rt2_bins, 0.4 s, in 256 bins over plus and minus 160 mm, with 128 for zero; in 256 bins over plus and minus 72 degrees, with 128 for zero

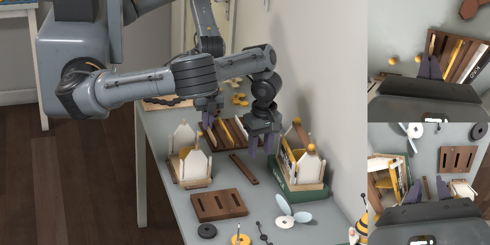R 521 -167 172, 0 0 -100, -91 -41 0, 38. L 383 175 37, 0 0 -100, 97 25 0, 6. Base. Camera 309 -1598 1165, 0 85 -53, 100 2 2

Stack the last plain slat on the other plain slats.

0 128 128 128 128 128 128 151 124 106 179 128 128 128 255 128 128 128
